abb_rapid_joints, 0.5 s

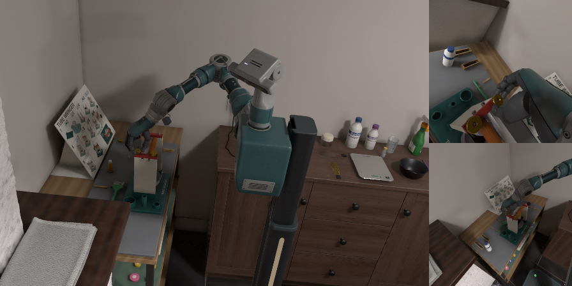R joints 120 67 -125 126 72 -48 42, 482 -176 260, -1 -1 -100, 91 41 -1, 18, tips 15 30 124, 24 64 125, 6 63 125, -11 43 55, -22 42 51. Torso joints 715. Base. Camera 209 1233 1194, -1 -85 -52, -99 -5 10
MoveAbsJ [120.5,66.9,-124.8,125.7,71.5,-48.4,41.6], vmax, fine, tool0;
g_MoveTo 18.2;
Set_thumb [14.8,30.2,123.7];
Set_index [23.8,63.5,124.9];
Set_middle [5.9,63.3,125.1];
Set_ring [-10.5,43.2,55.5];
Set_little [-22.1,42.2,50.8];
Set_torso [714.8];
Set_base [0.0,0.0,0.0];

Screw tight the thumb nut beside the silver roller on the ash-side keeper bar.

MoveAbsJ [110.2,51.2,-112.9,127.6,60.7,-89.3,109.8], vmax, fine, tool0;
g_MoveTo 3.3;
Set_thumb [16.9,41.0,120.7];
Set_index [22.8,58.0,123.3];
Set_middle [5.8,57.9,123.1];
Set_ring [-10.8,43.6,55.2];
Set_little [-21.7,42.1,50.7];
Set_base [-0.1,0.0,0.0];
